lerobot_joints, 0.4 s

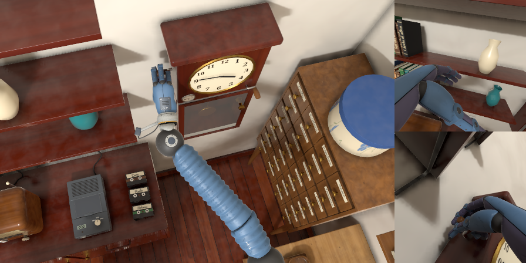R joints -31 116 55 98 -157 37 -97, 820 -520 1596, 91 -13 -40, 40 -6 92, 13, tips 14 29 144, 24 56 143, 6 56 142, -9 31 71. L joints 142 35 -71 101 88 -92 120, 481 12 1757, 45 -66 -60, -86 -51 -9, 116, tips 15 27 139, 23 -111 142, 6 -111 142, -11 -111 137. Torso joints 409. Camera 234 -447 2622, 33 -13 -93, -26 -96 4
{"right_j1.pos": -31.2, "right_j2.pos": 116.4, "right_j3.pos": 54.7, "right_j4.pos": 98.0, "right_j5.pos": -156.9, "right_j6.pos": 37.0, "right_j7.pos": -97.3, "right_grip.pos": 11, "right_thumb_x.pos": 14.3, "right_thumb_y.pos": 28.6, "right_thumb_z.pos": 144.3, "right_index_x.pos": 23.7, "right_index_y.pos": 56.2, "right_index_z.pos": 142.6, "right_middle_x.pos": 5.9, "right_middle_y.pos": 56.3, "right_middle_z.pos": 142.2, "right_ring_x.pos": -8.8, "right_ring_y.pos": 31.0, "right_ring_z.pos": 70.9, "left_j1.pos": 142.5, "left_j2.pos": 35.0, "left_j3.pos": -71.2, "left_j4.pos": 101.4, "left_j5.pos": 87.6, "left_j6.pos": -91.5, "left_j7.pos": 120.0, "left_grip.pos": 100, "left_thumb_x.pos": 15.1, "left_thumb_y.pos": 26.8, "left_thumb_z.pos": 138.8, "left_index_x.pos": 23.1, "left_index_y.pos": -110.9, "left_index_z.pos": 142.2, "left_middle_x.pos": 6.0, "left_middle_y.pos": -110.8, "left_middle_z.pos": 142.1, "left_ring_x.pos": -10.5, "left_ring_y.pos": -111.5, "left_ring_z.pos": 137.5, "t1.pos": 408.8}

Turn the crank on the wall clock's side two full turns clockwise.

{"right_j1.pos": -33.3, "right_j2.pos": 114.1, "right_j3.pos": 55.8, "right_j4.pos": 100.9, "right_j5.pos": -160.3, "right_j6.pos": 38.2, "right_j7.pos": -95.7, "right_grip.pos": 10, "right_thumb_x.pos": 14.4, "right_thumb_y.pos": 27.6, "right_thumb_z.pos": 144.3, "right_index_x.pos": 23.6, "right_index_y.pos": 54.0, "right_index_z.pos": 141.6, "right_middle_x.pos": 6.9, "right_middle_y.pos": 54.8, "right_middle_z.pos": 142.3, "right_ring_x.pos": -8.8, "right_ring_y.pos": 30.9, "right_ring_z.pos": 70.9, "left_j1.pos": 142.4, "left_j2.pos": 35.1, "left_j3.pos": -71.2, "left_j4.pos": 101.4, "left_j5.pos": 87.6, "left_j6.pos": -91.5, "left_j7.pos": 120.0, "left_grip.pos": 100, "left_thumb_x.pos": 15.1, "left_thumb_y.pos": 26.8, "left_thumb_z.pos": 138.8, "left_index_x.pos": 23.1, "left_index_y.pos": -110.9, "left_index_z.pos": 142.2, "left_middle_x.pos": 6.0, "left_middle_y.pos": -110.8, "left_middle_z.pos": 142.1, "left_ring_x.pos": -10.5, "left_ring_y.pos": -111.5, "left_ring_z.pos": 137.5, "t1.pos": 408.8}
